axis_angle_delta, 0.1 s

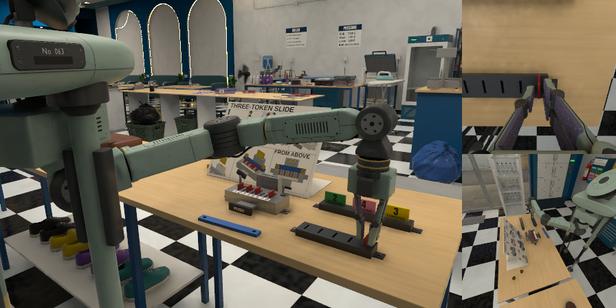R 355 -620 48, 0 0 -100, -41 -91 0, 16. Base. Camera -380 -508 415, 94 24 -26, 24 -97 -3

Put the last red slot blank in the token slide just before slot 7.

position: 0.0 0.0 0.0; gripper: 0.0
